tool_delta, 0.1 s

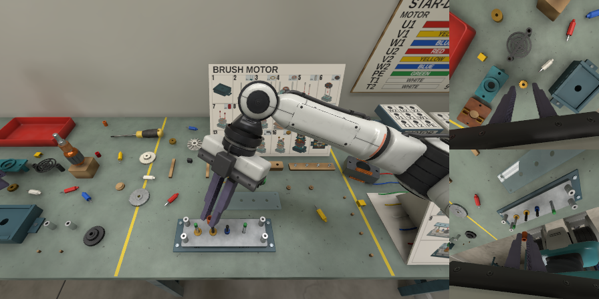R -30 403 169, -33 85 -42, 79 1 -61, 12. L -656 477 311, 0 100 0, 71 0 -71, 40. Base. Head 0 48. Camera 530, 0 74 67, 100 0 0

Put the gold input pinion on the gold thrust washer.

R536544483494501492488 L500500500500500500500 B500500500
